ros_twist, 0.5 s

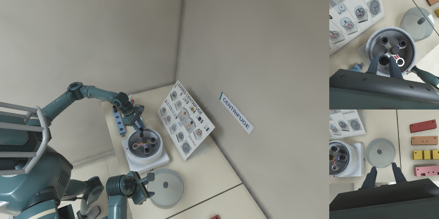R 409 -263 250, 50 0 -87, -1 -100 0, 43. L 535 63 192, 26 -42 -87, -85 -52 0, 28. Base. Camera 300 -518 1050, 37 55 -75, 85 -52 3

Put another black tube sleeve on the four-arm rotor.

right_twist: {linear: {x: 0.000, y: 0.000, z: 0.000}, angular: {x: 0.00, y: 0.00, z: 0.00}}
right_gripper: {position: 0.043}
left_twist: {linear: {x: 0.000, y: 0.000, z: -0.051}, angular: {x: 0.00, y: 0.00, z: 0.00}}
left_gripper: {position: 0.000}
cmd_vel: {linear: {x: 0.000, y: 0.000}, angular: {z: 0.000}}
